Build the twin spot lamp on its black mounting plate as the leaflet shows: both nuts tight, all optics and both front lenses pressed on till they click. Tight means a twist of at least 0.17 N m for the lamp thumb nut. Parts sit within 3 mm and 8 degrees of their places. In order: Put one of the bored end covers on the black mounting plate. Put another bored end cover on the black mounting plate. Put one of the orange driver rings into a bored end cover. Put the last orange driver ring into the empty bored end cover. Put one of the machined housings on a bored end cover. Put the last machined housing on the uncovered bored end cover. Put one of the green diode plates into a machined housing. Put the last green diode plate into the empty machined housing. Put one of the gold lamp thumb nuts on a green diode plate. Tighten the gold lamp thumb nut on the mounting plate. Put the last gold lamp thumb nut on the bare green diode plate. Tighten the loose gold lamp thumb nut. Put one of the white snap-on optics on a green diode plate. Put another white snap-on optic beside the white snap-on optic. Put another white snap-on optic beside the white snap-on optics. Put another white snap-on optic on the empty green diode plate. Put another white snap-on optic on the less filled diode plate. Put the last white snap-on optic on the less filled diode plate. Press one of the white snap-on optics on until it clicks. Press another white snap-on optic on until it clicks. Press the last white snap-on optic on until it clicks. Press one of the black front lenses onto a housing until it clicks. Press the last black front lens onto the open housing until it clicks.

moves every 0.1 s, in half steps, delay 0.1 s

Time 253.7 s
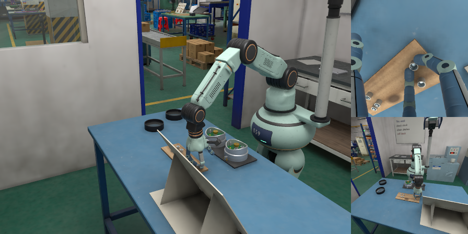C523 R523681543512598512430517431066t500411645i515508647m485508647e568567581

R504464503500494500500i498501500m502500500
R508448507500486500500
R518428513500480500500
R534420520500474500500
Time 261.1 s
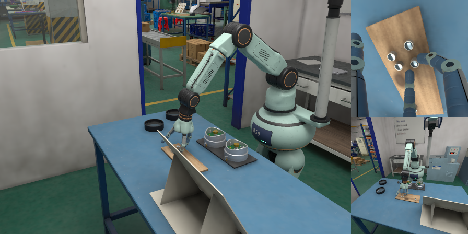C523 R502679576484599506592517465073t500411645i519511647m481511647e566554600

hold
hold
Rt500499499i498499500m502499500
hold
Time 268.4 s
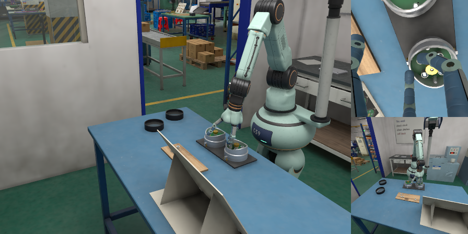C523 R550662568484599505594517470071t500415646i520511647m481511647e596530601

R385490527500494500500
R380494527501494502500
R381498529501496502500
R381500529501496502500
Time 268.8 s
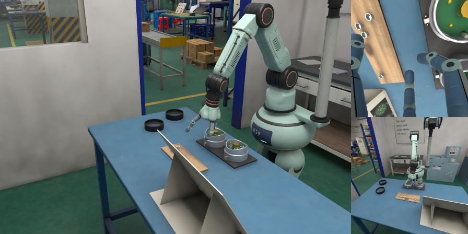C523 R528661573484599505595517474071t500414646i520511647m481511647e588533603

R383504528499494503500
R399516524499494503500
R419532519
R448542513501498502500
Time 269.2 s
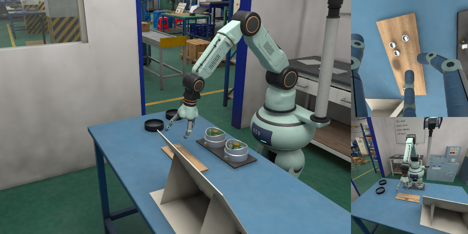C523 R505663579484599504596516477071t500414646i520511647m481511647e575542605

R472544507501498502500
R489528501499498503500
R497510499
hold
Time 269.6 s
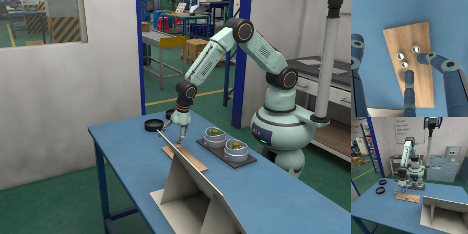C523 R499670580483599504596517479071t500414646i520511647m481511647e568549604

hold
R497516511t500497499
R494530522
R494538522
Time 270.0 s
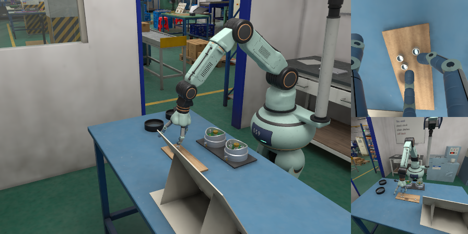C523 R499672582483599504596517479072t500413645i520511647m481511647e567549604

R496536514
R498532505
R498524501
R500514500
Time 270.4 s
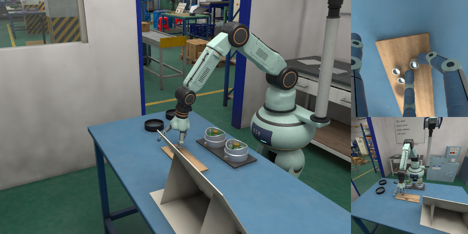C523 R498680584483599504596517479073t500411645i520511647m481511647e564553604

hold
hold
Ri498499500m502499500
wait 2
Ri498499500m502499500
hold
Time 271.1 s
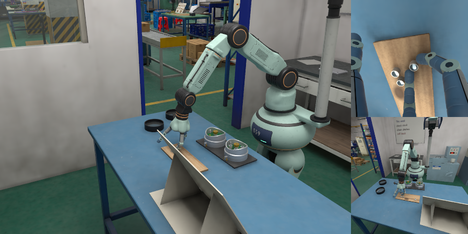C523 R498681585483598504596517479070t500411645i518510647m483510647e563554604

Ri498499500m502499500
hold
Ri498499500m502499500
hold
Ri498499500m502499500
hold
Ri498499500m502499500
Ri499499500
hold
R500498500
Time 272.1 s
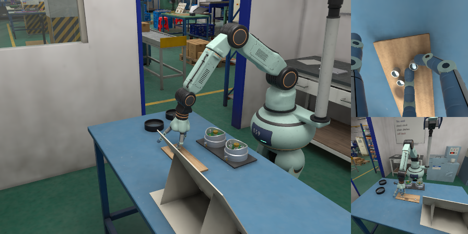C523 R498681584483598504596517479066t500411645i515509647m485508647e563554604

R500492500m502500500
R500482500i498501500m502501500
R503462501
R508444502500502500500
